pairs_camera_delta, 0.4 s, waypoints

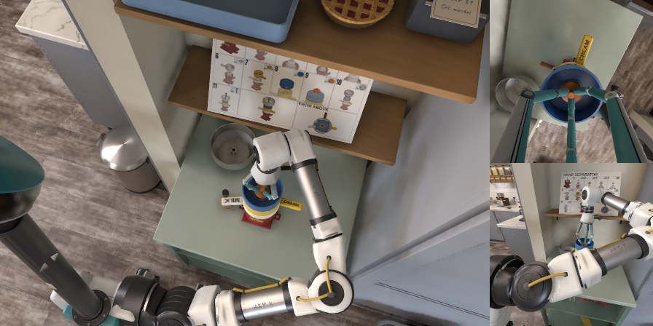R 56 81 1280, -2 39 92, -46 82 -35, 10, tips 0 -11 199, 10 6 199, -11 6 199. Base. Camera 1474, 0 -38 -93

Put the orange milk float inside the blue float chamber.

position x=+0 y=+0 z=-1 grip=+6 thumb thumb_x=+0 thumb_y=-2 thumb_z=+0 index index_x=+3 index_y=+2 index_z=+0 middle middle_x=-3 middle_y=+2 middle_z=+0 | base forward=+0 left=+0 turn_left=+0.0
